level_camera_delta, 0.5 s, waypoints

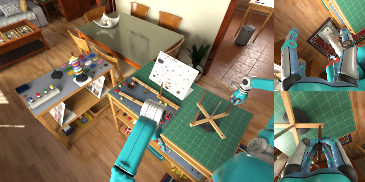R 696 916 670, 0 100 -1, 88 0 -47, 9, tips 0 -9 123, 10 0 122, 0 13 123, -12 0 123. L 45 640 279, 0 100 0, 67 0 74, 126, tips 0 73 123, 73 0 123, 0 -73 123, -73 0 123. Base. Camera 1133, -2 76 65, 100 2 0

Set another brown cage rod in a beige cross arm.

R500508500500500500491t499508496i489502493m497483491r517502490 L500500500 B500500500
